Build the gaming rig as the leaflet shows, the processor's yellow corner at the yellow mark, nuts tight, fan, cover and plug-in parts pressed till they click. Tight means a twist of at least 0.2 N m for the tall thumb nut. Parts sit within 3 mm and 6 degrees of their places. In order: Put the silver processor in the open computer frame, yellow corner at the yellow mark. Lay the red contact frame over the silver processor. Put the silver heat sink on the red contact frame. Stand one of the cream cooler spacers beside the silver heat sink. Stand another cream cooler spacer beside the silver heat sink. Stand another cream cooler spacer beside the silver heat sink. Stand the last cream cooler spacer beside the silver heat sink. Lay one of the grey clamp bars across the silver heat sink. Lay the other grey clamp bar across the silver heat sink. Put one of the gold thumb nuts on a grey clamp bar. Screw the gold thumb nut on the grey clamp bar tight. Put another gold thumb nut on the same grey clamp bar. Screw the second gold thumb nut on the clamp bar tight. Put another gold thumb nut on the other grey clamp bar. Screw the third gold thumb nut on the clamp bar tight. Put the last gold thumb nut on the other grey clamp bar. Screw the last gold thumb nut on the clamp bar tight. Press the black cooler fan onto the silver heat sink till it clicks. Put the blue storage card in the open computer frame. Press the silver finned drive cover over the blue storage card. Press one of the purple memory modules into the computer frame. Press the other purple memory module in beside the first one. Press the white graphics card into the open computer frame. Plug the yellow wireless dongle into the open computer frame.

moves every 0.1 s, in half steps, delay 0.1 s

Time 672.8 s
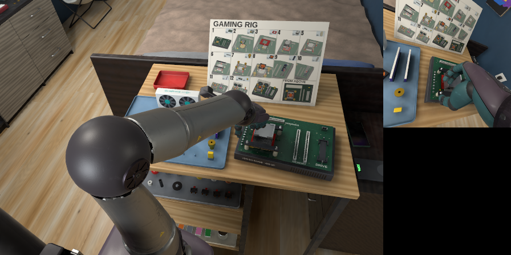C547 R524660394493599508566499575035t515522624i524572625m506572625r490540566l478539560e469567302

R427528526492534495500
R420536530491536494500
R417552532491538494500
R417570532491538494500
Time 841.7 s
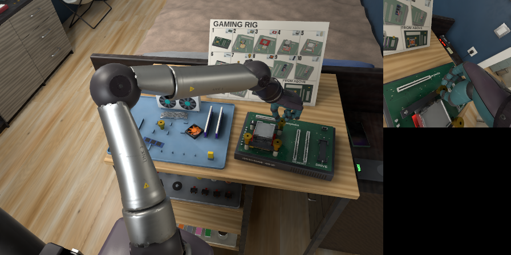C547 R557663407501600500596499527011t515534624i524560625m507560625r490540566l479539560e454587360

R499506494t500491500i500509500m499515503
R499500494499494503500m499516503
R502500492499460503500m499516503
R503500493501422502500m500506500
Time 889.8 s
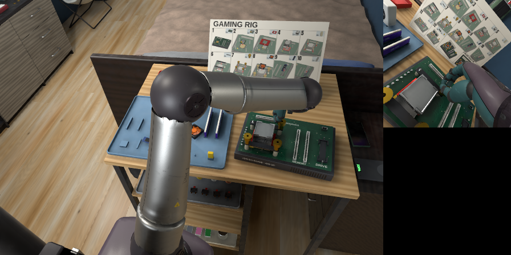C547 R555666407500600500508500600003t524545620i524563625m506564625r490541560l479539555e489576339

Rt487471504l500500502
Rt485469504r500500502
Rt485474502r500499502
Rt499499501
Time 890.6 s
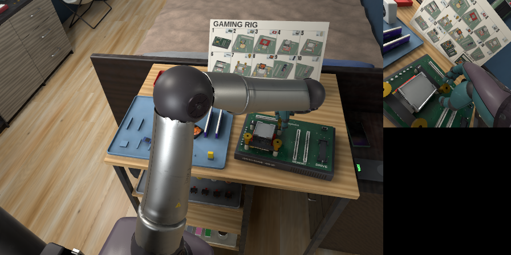C547 R557667406500600500505500600033t513521624i523569625m506569625r490540566l479539560e490577339

R501498497500422500500
R501498497501420502500t501501500
R501498497501424502500
R501500497501446502500
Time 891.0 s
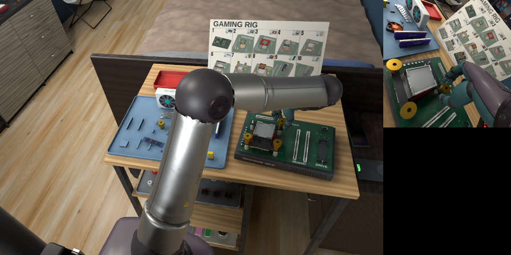C547 R557667406500600499463501593029t514524624i523569625m506569625r490540566l479539560e499581342

hold
hold
R499498498
R499498498500500500500
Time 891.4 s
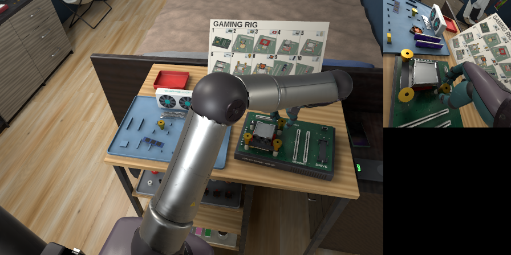C547 R557667406500600500442500582029t515525624i523569625m506569625r490540566l479539560e505585344

hold
Rt500512500i500488500m500488500
hold
Rt500504499i500497499m500498499
R501500497t502517494i499496497m500494496r500500498l500500498
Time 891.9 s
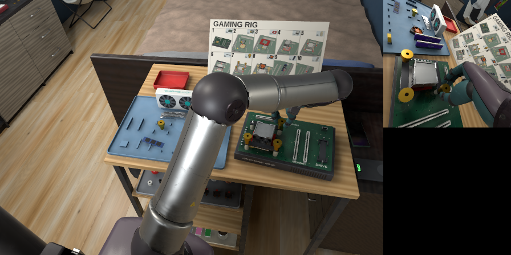C547 R557667406500600500442500582017t515530625i524561626m506563627r490540566l479539560e505585344

Rt504532485i498489494m499486492r500500497l501500497
Rt505540479i497482492m499480490
Rt504535483i497483494m499481491r500500497l501501497
Rt503528488i497486495m499484493r500500497
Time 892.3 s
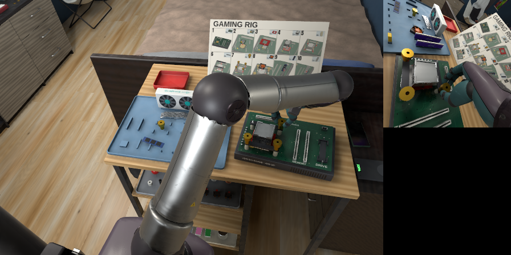C547 R557667405500600500442500582014t515533623i524561624m506564625r491540563l479539557e505585344

R498498501500510500500t503529487i497485495m499483493l500500498
R498498501500530500500t504531485i497484494m500483492r499500497l500500498
R498498501500546500500t505535482i497482493m500482491l500500498
R498498501502558499500t506539479i497481492m500480490r500501497l500501498
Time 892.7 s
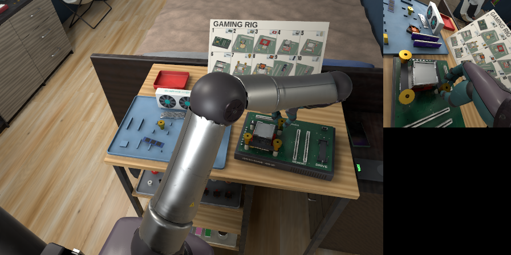C547 R557667405499600500450500586014t514533624i524561625m506563625r490540560l479540554e504584344

R498498501501560497500l500501498e449472486
R499496503501562497500t509539479r500501498
R499496503499562498500t511539479r500501499l500501499
R501496502500562500500
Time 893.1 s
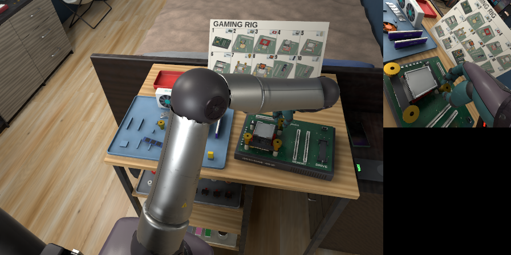C547 R557667406500600500481500598013t508533623i525558624m506563625r490541557l479541552e496580341

R503496501502552499500t515539479i496486494m498479489r499501499l500501499
R503496501502534499500t518538480i496488495r499501499
hold
Rt520535482i495486494m506483492r500501499
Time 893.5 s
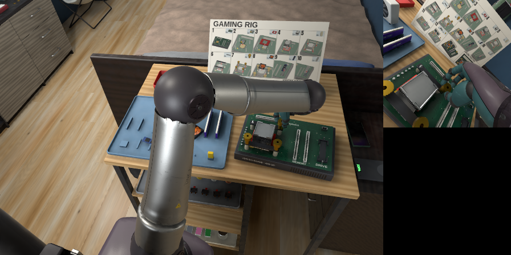C547 R556667405499600500507500600009t505535622i526557624m499561624r490542556l478542551e490577339

hold
Rt521535482i495485493
Rt520534482m503483491
R496496500t518534483m501486492
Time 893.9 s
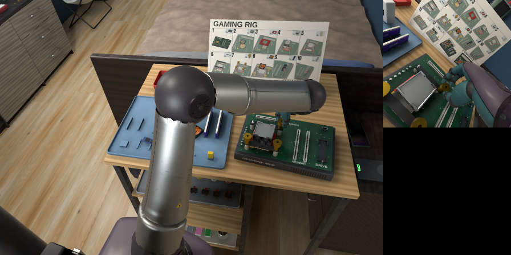C547 R558667406500600500508500600011t509534623i525561625m504560624r490543556l478542551e490577339

Rt517533484i495480491m500487493
Rt517533484
hold
Rt518533484
hold
Rt519534483i495479491
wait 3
Rt520535482i496478490
hold
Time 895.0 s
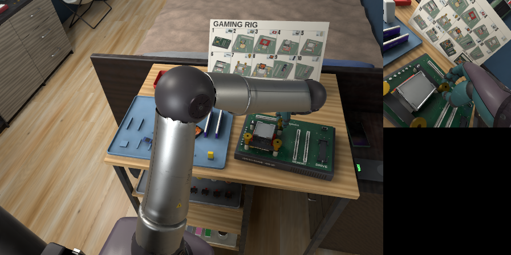C547 R558667406500600500508500600012t510534623i524562625m505560624r490543556l478542551e490577339

hold
Ri493476489
hold
Ri495476489m501489495
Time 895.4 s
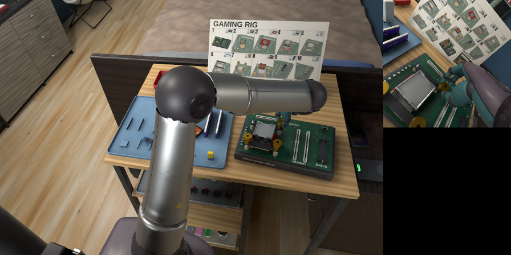C547 R558667405500600500508500600012t512534623i525563625m505559623r490543556l478542551e490577339

Rt516538479i505478492
Rt515539477i505477491
Ri501474489m500496498
Rt502527487i499481493m500497498
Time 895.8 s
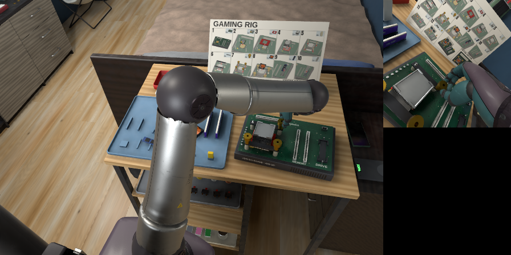C547 R560667405501600500509500600007t518536623i522566626m506549619r490543556l478542551e490577339

Rt500509497i501493498m500501500
Rt501497501i503500501m500504502
Rt503495501i500503500m500506502
Rt503494500i500504500m501509503
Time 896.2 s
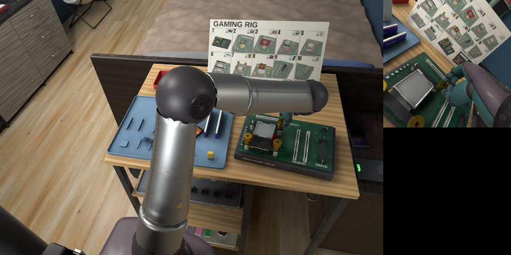C547 R559667405501600500510500600007t514536623i521567626m505547618r490543556l478542551e490577338

Rt502490500i502506499m501519506r500499504l500498504
Rt501490500i503504499m502525508r500499503l500499503
Rt499494501i503498500m502530510r500498507l501498506
Rt499499501m502532510r500499504l501500503
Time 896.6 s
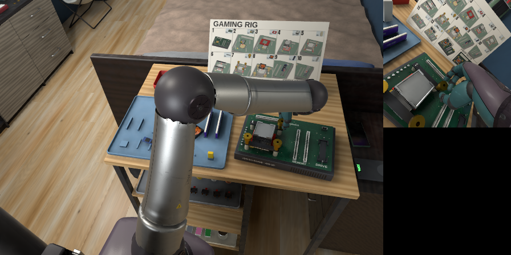C547 R559666405501600500510500600022t516525623i522573625m505551617r490542558l478540553e490577338

Rm502531509l500500503
Rm501512503r500500502l500500502
Rm499491499r500499503
Rm499486498r500500502
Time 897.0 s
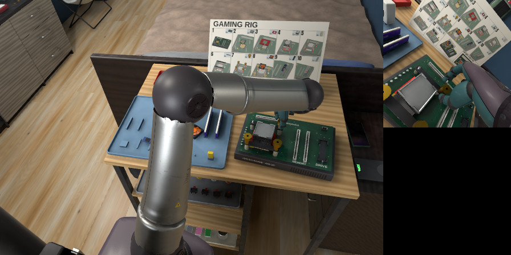C547 R557667406500600500509500600037t516524624i524569626m507584627r490541563l478540557e489577339

Rm499489498r500500502l500500501
hold
hold
Rl501499501
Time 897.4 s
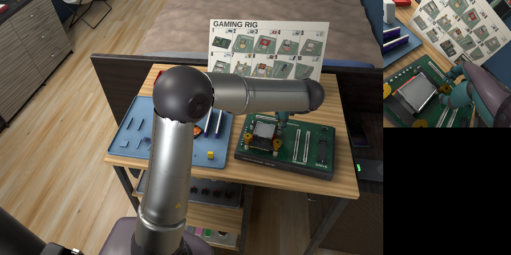C547 R557667406500600500509500600030t516524624i524569626m506569625r490540566l478540559e489577339

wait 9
Rt499499500m500501500
hold
R499496498
R499488498
R499478498
R501472497
R501474497
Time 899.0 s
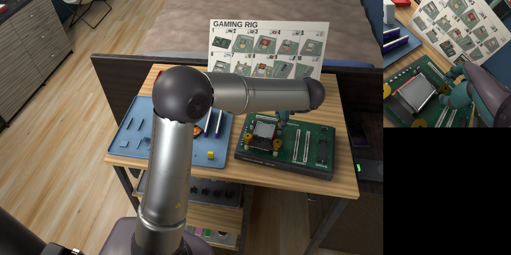C547 R557665406500600500509500600031t515524624i524569626m506570625r490540566l479539560e489576338

R499482498
hold
hold
hold
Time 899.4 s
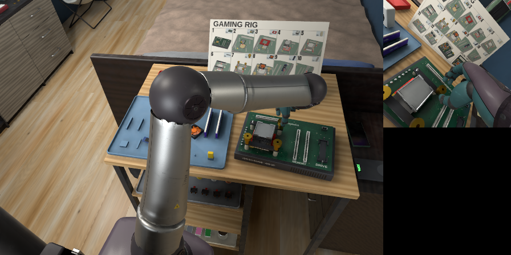C547 R557662406500600500509500600031t515524624i524569626m506570625r490540566l479539560e488576337

R485488502t500498500i500503500m500502500
R466480506500498500500
R431476514
R404480519
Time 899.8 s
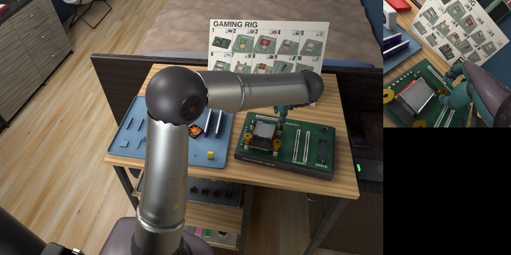C547 R554660407500600500508500600035t515522624i524572626m506572625r490540566l479539560e487575336

R382486525500498500500
R371490527500496500500
R366496530
R365500528500496500500
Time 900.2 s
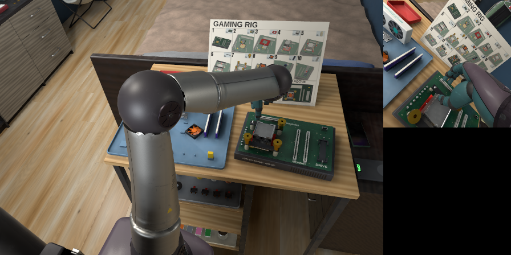C547 R535658411500600500507500600035t515522624i524572626m506572625r490540566l479539560e478571329

R365504528
R367506527500496500500
R368508529
R368512529500496500500
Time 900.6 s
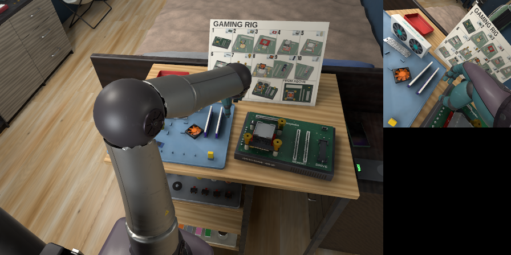C547 R512659416500600500505500600035t515522624i524572626m506572625r490540566l479539560e472569322

R368516529
R368518529501496502500
R368522526
R370526528501496502500e473502517
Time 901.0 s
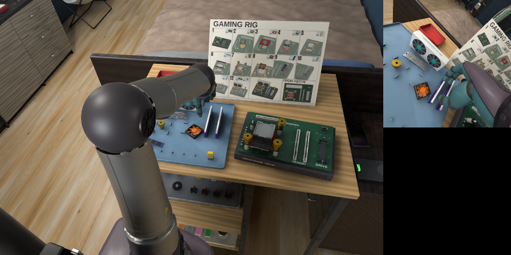C547 R490662422500600500503500600035t515522624i524572626m506572625r490540566l479539560e468569320

R373536526500496500500
R376542527
R385554523500498500500
R398562520
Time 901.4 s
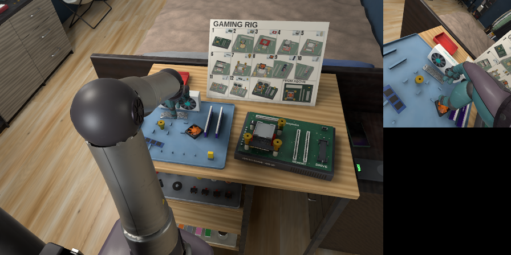C547 R468668426500600500501500600035t515522624i524572626m506572625r490540566l479539560e463569323

R427564514501498502500
R453556508
R480536503
hold
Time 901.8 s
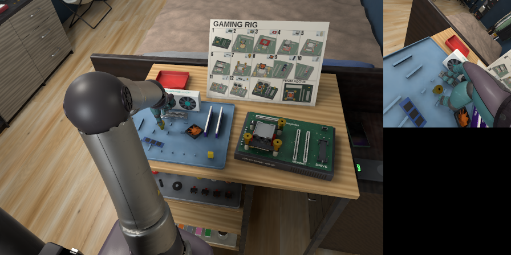C547 R456679429500600500500500600035t515522624i524572626m506572625r490540566l479539560e457572331

hold
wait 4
R503498498
hold
hold
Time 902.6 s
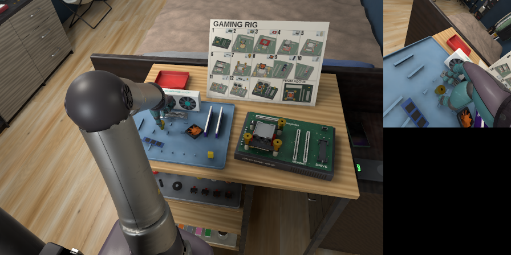C547 R456680429500600500500500600035t515522624i524572626m506572625r490540566l479539560e457572333

hold
R501508497
R498518497
R500526496
R498524497
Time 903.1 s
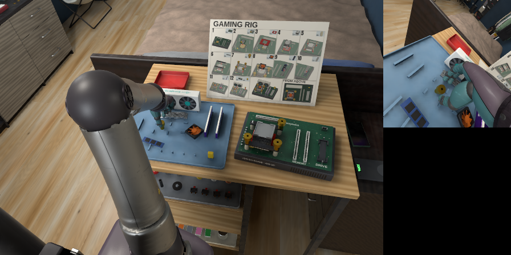C547 R456681429500600500500500600035t515522624i524572626m506572625r490540566l479539560e457573334

hold
R502506499
hold
hold
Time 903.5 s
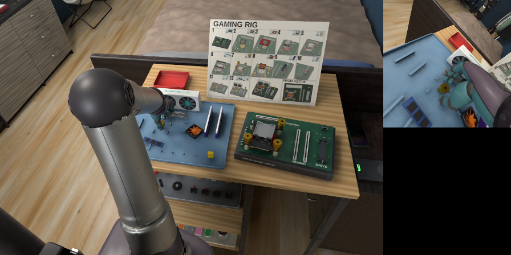C547 R456684429500600500500500600035t515522624i524572626m506572625r490540566l479539560e457573336

R501498497
hold
Rt500506500i500493500m500495500
hold
Rt500506500i500493499m500495500
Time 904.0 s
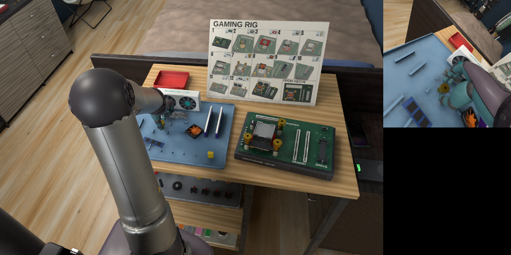C547 R456684429500600500500500600030t515524625i524569626m506570625r490540566l479539560e457573336

Rt500505500i500493499m500495500
Rt500504500i500494500m500495500
Rt500502500i500501500m500495500
Rt500499500i500501500m500495500
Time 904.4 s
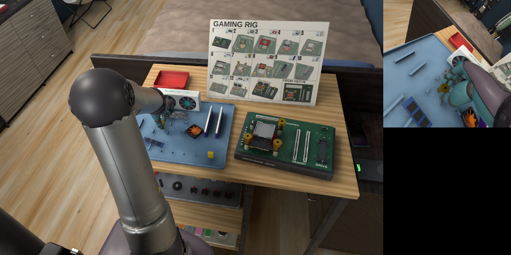C547 R456684429500600500500500600019t515529625i524563626m506563625r490540566l479539560e457573336

Rm500498500
Rt501509498i499494499m500498499r500500499l500500499
Rt501515496i499491498m500497498r500500497l500500497
R501496497t501510498i499494499l501500497
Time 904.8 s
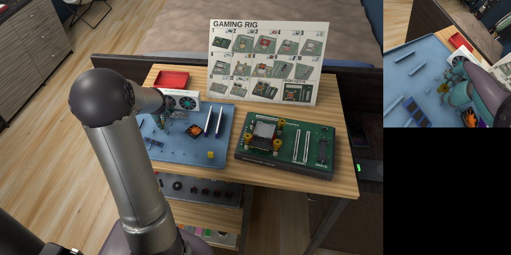C547 R456684429500600500500500600018t515529625i524563626m506561625r490540566l479539559e457573336

R501492497t501510497i499493498m500496498r500500497
R501486497t502511497m500495498r500500497l501501497
R502482499t502512497i499492498
R502482499t502513497r500500497l500500498
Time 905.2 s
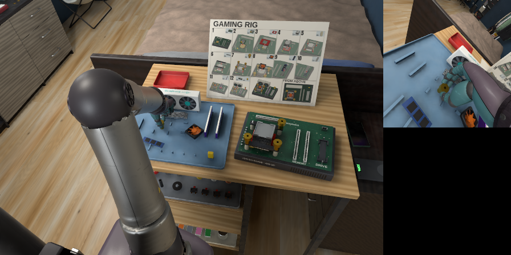C547 R455683429500600500500500600016t514530624i524562626m506561625r490540562l479540555e457573335

Rr500500497l500500498
Rt502513496i498492497l500500498
Ri498491497m499495498r500501498l500501498
Rt502514496r500501498
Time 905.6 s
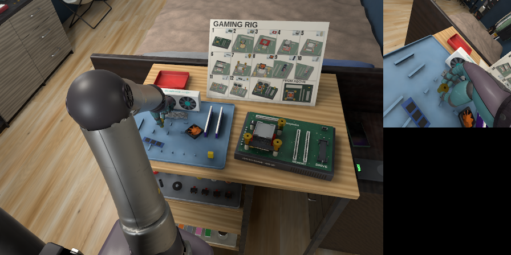C547 R456681429500600500500500600016t514530624i524562626m506561625r490540558l479540553e457573334

Rl500501499
R502494496t502515496m500495498r499501499l500501499
R507478496
R517460494i498490497r500501499l500501499
R543440490m500494498r500502499
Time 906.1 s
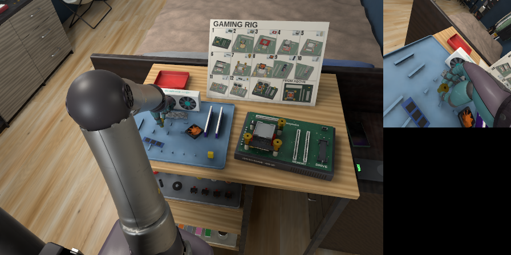C547 R456681429500600500500500600016t514531624i524562626m506561625r490541557l478541551e457572333

R572430484t503516495
R601430481
R617438478501500502500m500494497
R627450474t502517495i498489496
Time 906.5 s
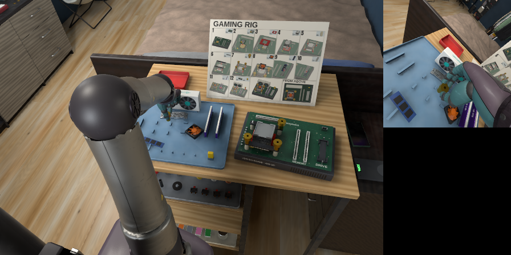C547 R466670427500600500500500600016t515531624i524562626m506560625r490543556l478542551e463570326

R633458473
R635466472501498502500
R637472471
R637480471503500501500
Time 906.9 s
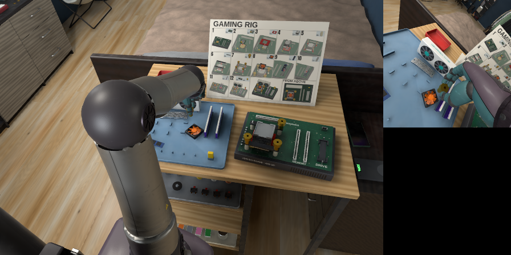C547 R487663423499600500500500600016t515530624i523562626m506560624r490543556l478542551e469569321

R638484472503500501500
R638490472e524508532
R638492472501500502500
R635498472501500502500
